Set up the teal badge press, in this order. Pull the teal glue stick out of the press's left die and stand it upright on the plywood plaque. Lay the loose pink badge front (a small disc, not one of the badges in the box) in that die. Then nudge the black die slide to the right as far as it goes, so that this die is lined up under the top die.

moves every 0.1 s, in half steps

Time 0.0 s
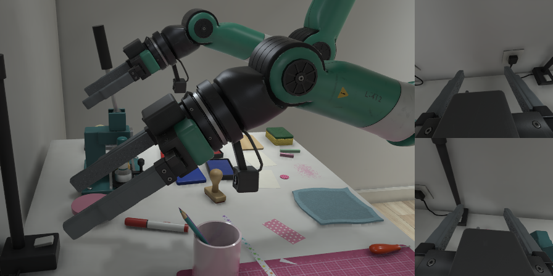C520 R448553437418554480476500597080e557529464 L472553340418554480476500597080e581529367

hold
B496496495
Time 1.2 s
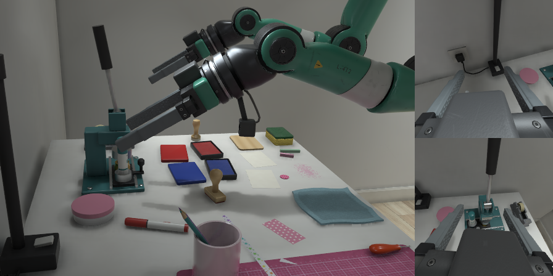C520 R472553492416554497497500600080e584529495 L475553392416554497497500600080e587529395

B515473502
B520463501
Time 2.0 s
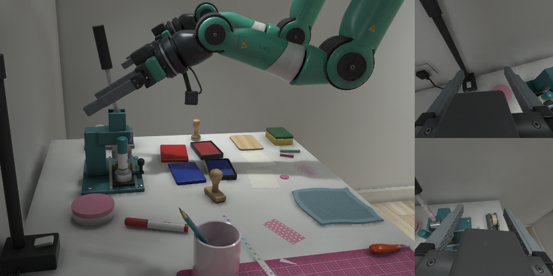C520 R447553531416554496496500600080e561529533 L452553432416554496496500600080e565529434

B529446502
B526451502
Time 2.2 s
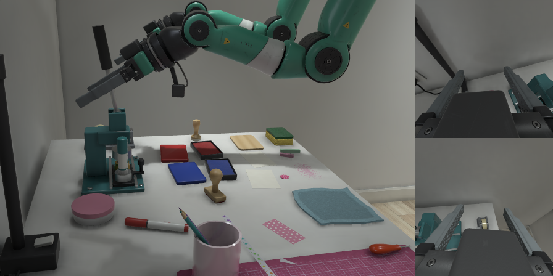C520 R440553542416554496495500600080e554529545 L445553442416554496495500600080e559529445

B522457502
B518466502
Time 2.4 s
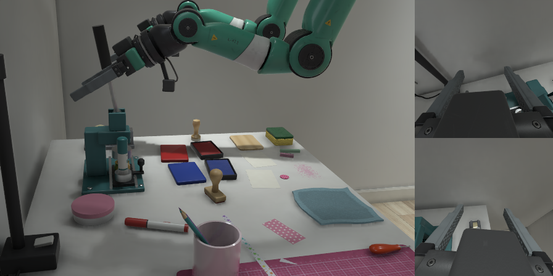C520 R435553551416554496495500600080e548529554 L440553451416554496495500600080e553529455

B514475501
B508485500
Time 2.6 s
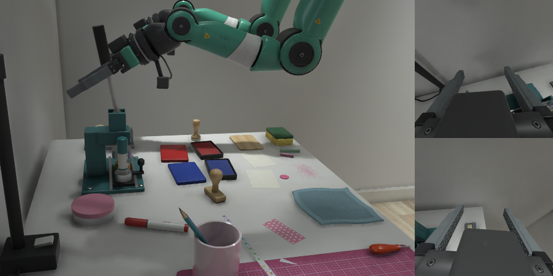C520 R432553555416554496495500600080e544529560 L437553455416554495495500600080e550529460

B503494500
hold
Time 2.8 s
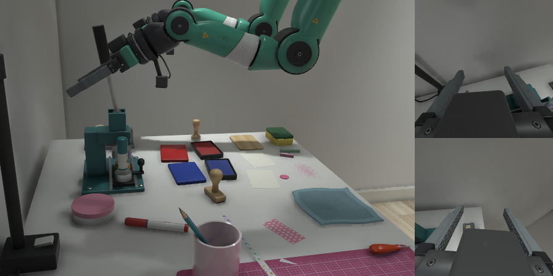C520 R432553556416554495495500600080e543529562 L437553456416554495495500600080e549529462

hold
hold
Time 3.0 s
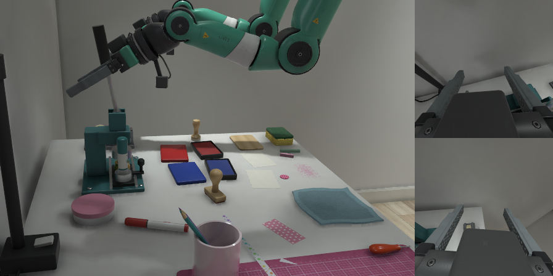C520 R432553555416554496495500600080e544529561 L437553456416554495495500600080e549529462

hold
L502502502500500500496
L517510508
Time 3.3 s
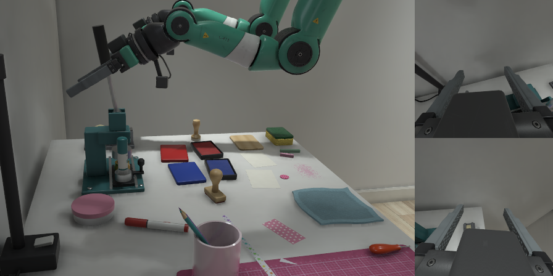C520 R432553555416554496495500600080e544529561 L437553456416554495495500600080e549529462

L536520517500498500487
L563534530
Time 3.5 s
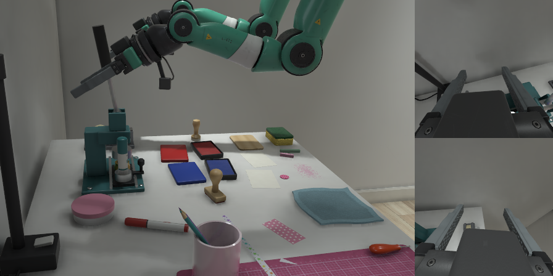C520 R432553555416554496495500600080e544529561 L440554457416554495494500600067e552530462

L582544540500498498491
L595552546
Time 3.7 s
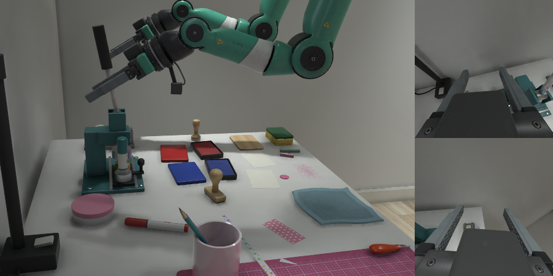C520 R432553555416554496495500600080e544529561 L446558460416554495494500600058e559532463

L599556547500498498491
L599560549500500498500
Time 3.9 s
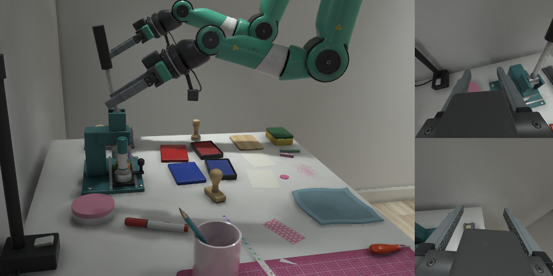C520 R432553555416554496495500600080e544529561 L455563465417555494493500600049e567533463

L595564550500502498492
L580576550
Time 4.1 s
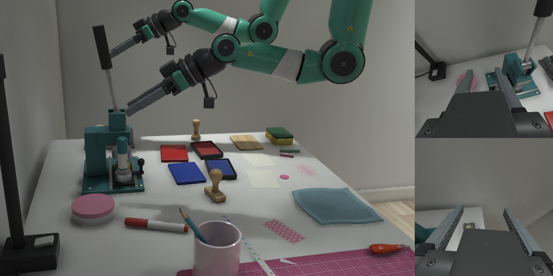C520 R432553555416554496495500600080e544529561 L464568469417555494493500600041e575533463

L562590550500504498495
L537600545500504498500
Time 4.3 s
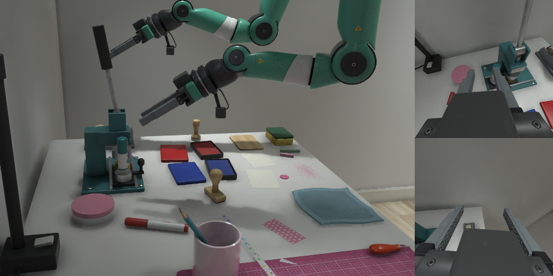C520 R432553555416554496495500600080e544529561 L470576473417556495494500600036e580533461

L515602540500504496500
L498586530502504496500
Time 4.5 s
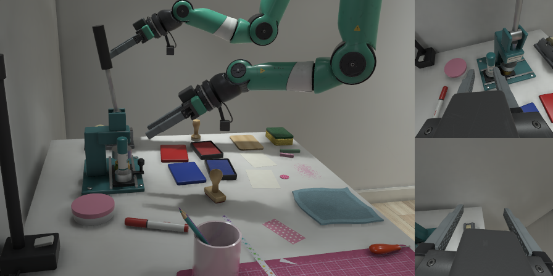C520 R432553555416554496495500600080e544529561 L472585477417556496495501600036e578533461

L493564521
L495536511
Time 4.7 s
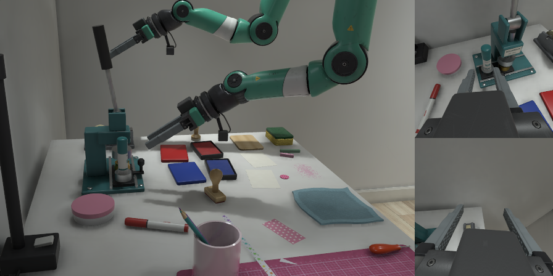C520 R432553555416554496495500600080e544529561 L471592479418557497496500600036e575533462

L497516506500502498497
hold
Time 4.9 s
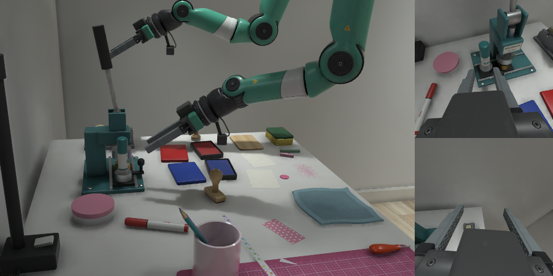C520 R432553555416554496495500600080e544529561 L471594480418557497496500600036e574533463

hold
hold
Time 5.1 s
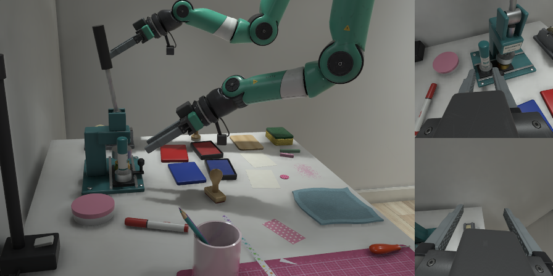C520 R432553555416554496495500600080e544529561 L471594480418557498497500600033e574533463

hold
hold
L482510500
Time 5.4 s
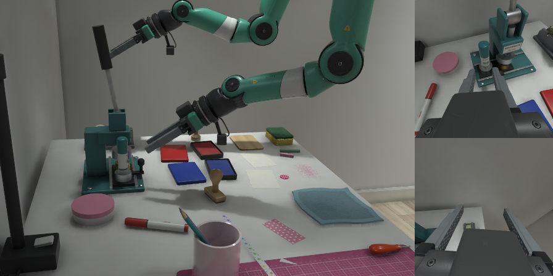C520 R432553555416554496495500600080e544529561 L471594480418558498497500600033e574533463

L464520501500498500500
L445528503
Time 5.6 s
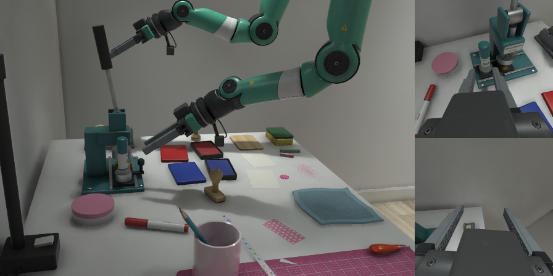C520 R432553555416554496495500600080e544529561 L468595480418557497497500600033e571533464

L439532504
L435530502
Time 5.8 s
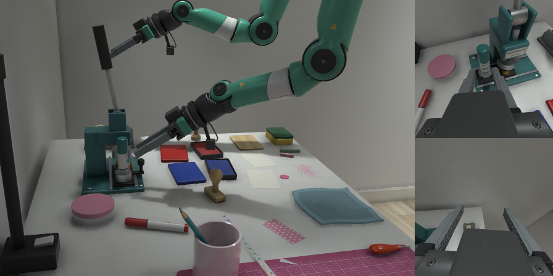C520 R432553555416554496495500600080e544529561 L463598480418557497496500600033e564533466

L435526502
L446518499
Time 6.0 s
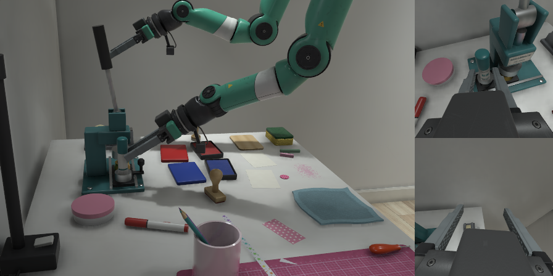C520 R432553555416554496495500600080e544529561 L457600480418557497496500600033e557531468

L460514499
L478508501
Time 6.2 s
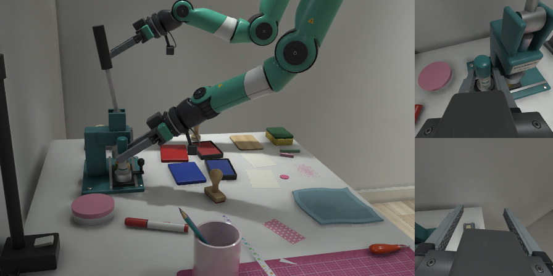C520 R432553555416554496495500600080e544529561 L453602480418557497496500600033e551530469

L490504501
hold
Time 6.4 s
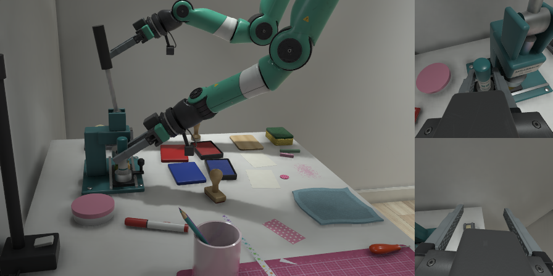C520 R432553555416554496495500600080e544529561 L451602480418557497496500600033e549529470

L500502500500500500487
hold
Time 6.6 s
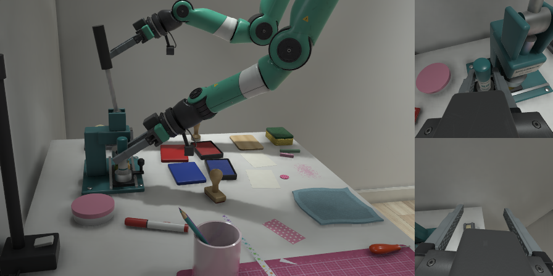C520 R432553555416554496495500600080e544529561 L451602480418557497496500600028e549529470

L500500500
L500500500500500500494
hold
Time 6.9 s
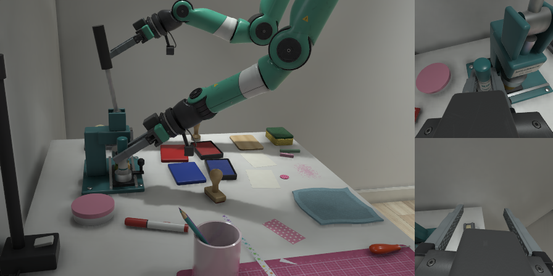C520 R432553555416554496495500600080e544529561 L451602480418557497496500600024e549529470

hold
L500488500
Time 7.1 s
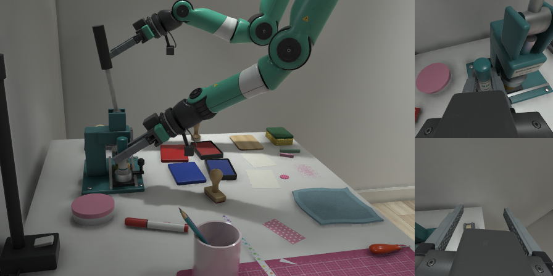C520 R432553555416554496495500600080e544529561 L451602480418557497496500600024e549529470

L500472498
L500450500
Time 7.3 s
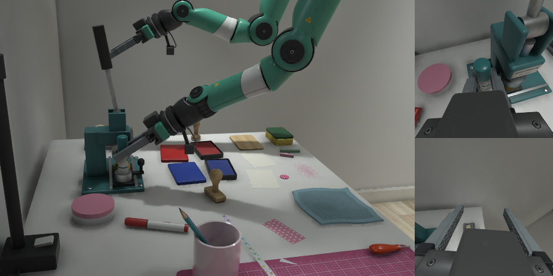C520 R432553556416554496495500600080e544529561 L452600480418558497496500600024e550529469

L504438500
L528448503
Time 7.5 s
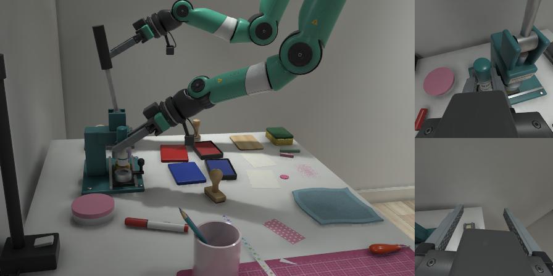C520 R432553555416554495495500600080e544529561 L452594480418558497496500600024e554530468

L554462503
L588478505498502502500
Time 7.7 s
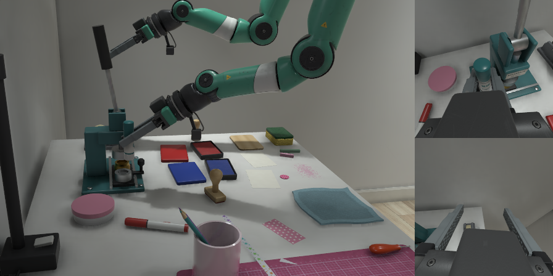C520 R432553555416554495495500600080e544529561 L457591480418558497496500600024e560532467

L613488512500504502500
L626498528500512502500
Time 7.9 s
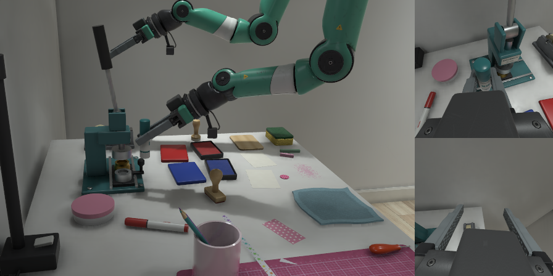C520 R432553555416554495495500600080e544529561 L468590482418557498497500600024e570533464

L623502548500520500500
L614506569500532500500
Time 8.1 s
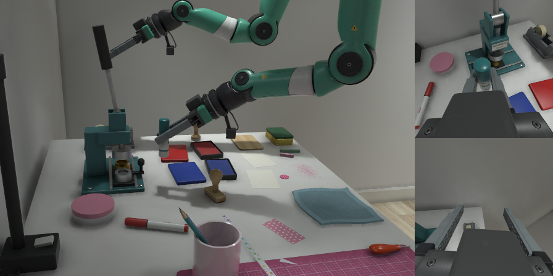C520 R432553555416554495495500600080e544529561 L479590486418557503504500600024e579533460

L606510584500540500500
L600514591500546500500
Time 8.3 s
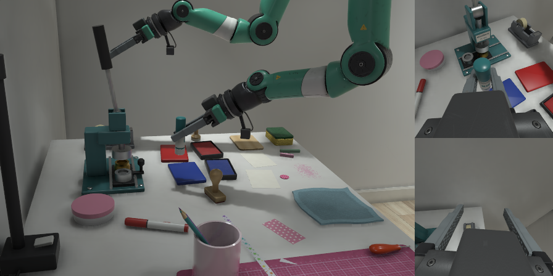C520 R432553555416554495495500600080e544529561 L488591493419557513516501599024e584532456

L593514592502548500500
L590514590502550500500
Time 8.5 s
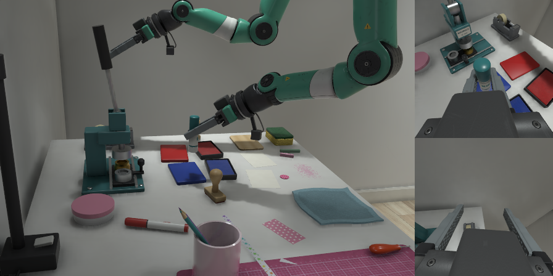C520 R432553555416554496495500600080e544529561 L496592501422557524530500595024e587531452

L588512588502550500500
L586512587500550500500
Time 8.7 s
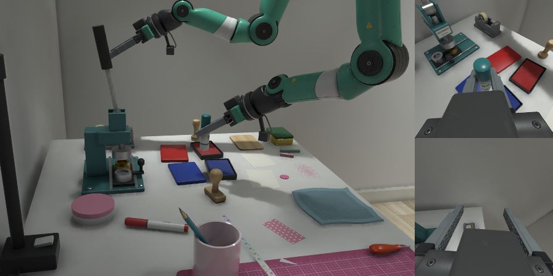C520 R432553555416554496495500600080e544529561 L504593509426557536544500590024e588530449

L586512585500550500500
L586514585500550498500
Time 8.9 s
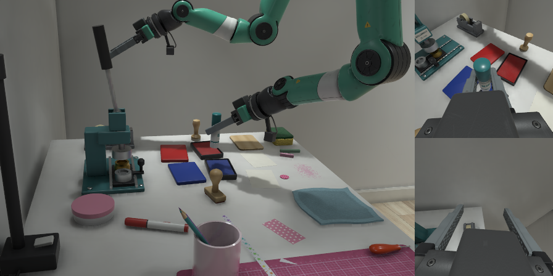C520 R432553555416554496495500600080e544529561 L511594516432557546556501583024e587530446

L586514583500550498500
L586514583500550498500
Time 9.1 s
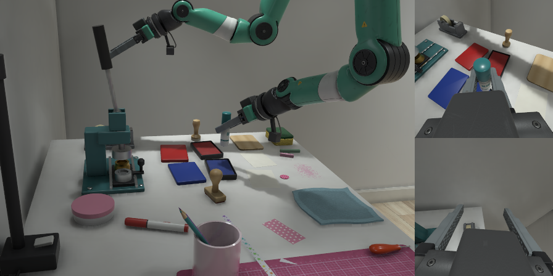C520 R432553555416554496495500600080e544529561 L518595523440558555568501573024e586530445

L586512583502550500500
L586512583502550500500
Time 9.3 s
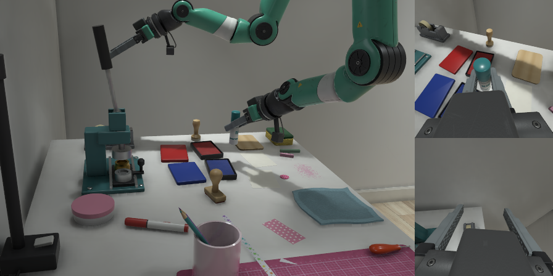C520 R432553555416554496495500600080e544529561 L526596530448557564578501563024e584530444

L588514586500548500500
L590512588500548498500
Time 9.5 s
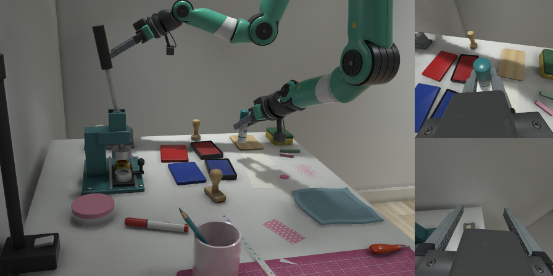C520 R432553555416554496495500600080e544529561 L533597537458557570586501551024e581530445

L590512586500546498500
L578510572500540498500
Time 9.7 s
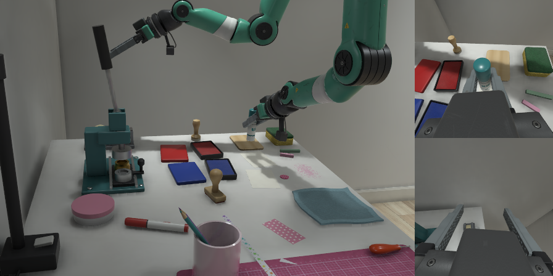C520 R432553555416554496495500600080e544529561 L540598545468557575592500539024e579531448

L560508554500530500500
L536506533
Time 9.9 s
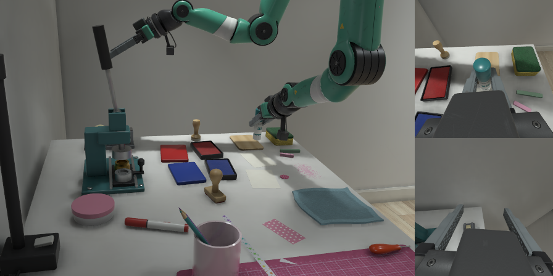C520 R432553555416554496495500600080e544529561 L545598549474557578595500531024e577532450

L518502516
hold
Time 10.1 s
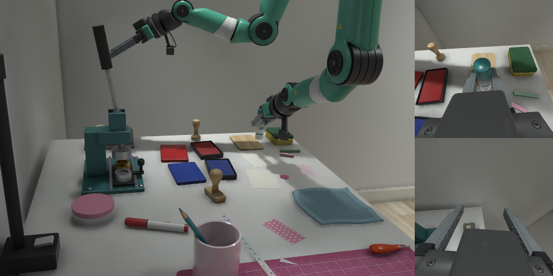C520 R432553555416554496495500600080e544529561 L546599550476557578596501529024e577532451

hold
hold
L492504517
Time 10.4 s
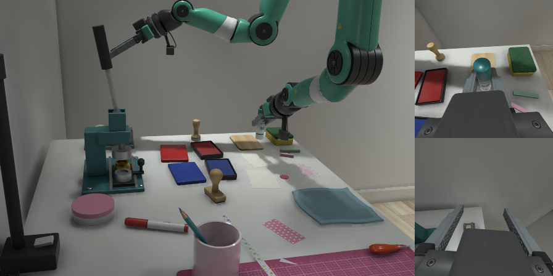C520 R432553555416554496495500600080e544529561 L547599550476557578596500529024e576532451

L483508536
L474512559
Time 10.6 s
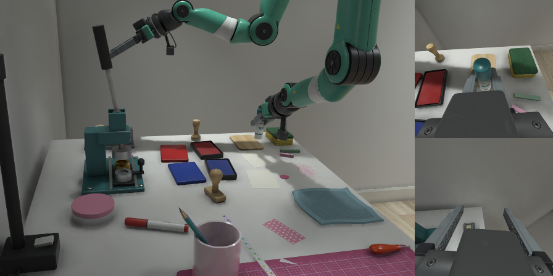C520 R432553555416554496495500600080e544529561 L545599553476557578596500529024e576533454

L469516571500498500500
L467518572
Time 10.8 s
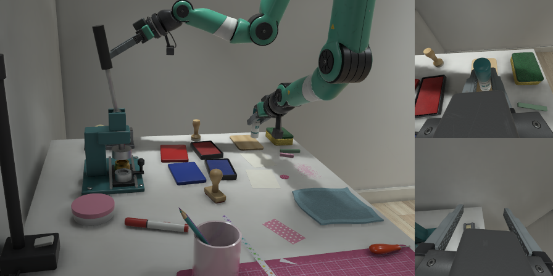C520 R432553555416554496495500600080e544529561 L543601559475557578595500530024e574533461

L470518567
L480528546
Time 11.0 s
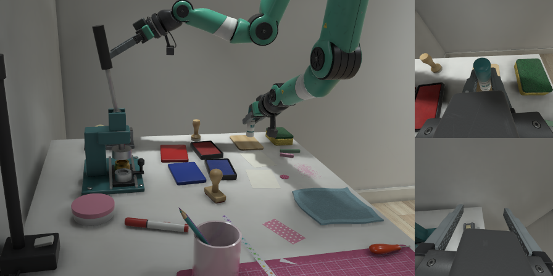C520 R432553555416554496495500600080e544529561 L540602565475557578595500530024e571533468

L489538527
L495538511500498500500
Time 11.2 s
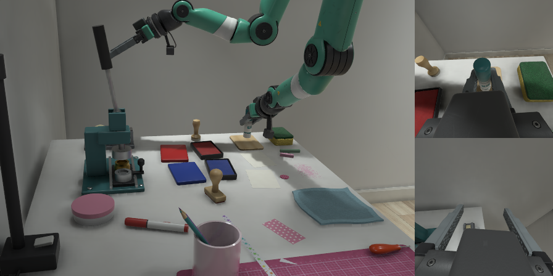C520 R432553555416554496495500600080e544529561 L539605568475557578595500530024e569532474

L498528504
L500516500
